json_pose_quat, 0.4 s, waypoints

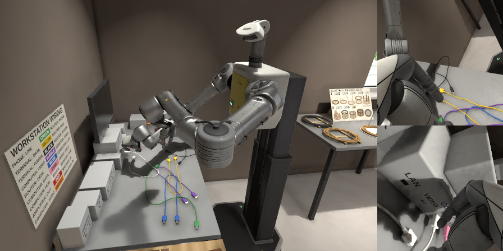R 694 -193 70, -14 -53 -84, 97 -26 0, 19, tips 15 26 134, 16 76 135, 7 47 80, -11 43 71. L 486 119 282, 8 -6 -100, 57 82 0, 19, tips 15 -26 134, 16 -76 135, 7 -47 80, -11 -43 71. Base. Camera 509 990 776, -13 -90 -42, -99 13 1
{"right": {"position": [0.694, -0.193, 0.070], "rotation": [0.174, 0.762, 0.582, -0.226], "gripper": 0.019, "thumb": [0.015, 0.026, 0.134], "index": [0.016, 0.076, 0.135], "middle": [0.007, 0.047, 0.080], "ring": [-0.011, 0.043, 0.071]}, "left": {"position": [0.486, 0.119, 0.282], "rotation": [0.045, 0.300, 0.953, -0.016], "gripper": 0.019, "thumb": [0.015, -0.026, 0.134], "index": [0.016, -0.076, 0.135], "middle": [0.007, -0.047, 0.080], "ring": [-0.011, -0.043, 0.071]}, "base": [0.000, 0.000, 0.000]}

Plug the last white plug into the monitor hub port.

{"right": {"position": [0.695, -0.192, 0.014], "rotation": [0.168, 0.770, 0.572, -0.229], "gripper": 0.020, "index": [0.017, 0.076, 0.135], "middle": [0.006, 0.047, 0.080], "ring": [-0.011, 0.044, 0.071]}, "left": {"rotation": [0.045, 0.300, 0.953, -0.015], "gripper": 0.018, "thumb": [0.015, -0.025, 0.134]}}
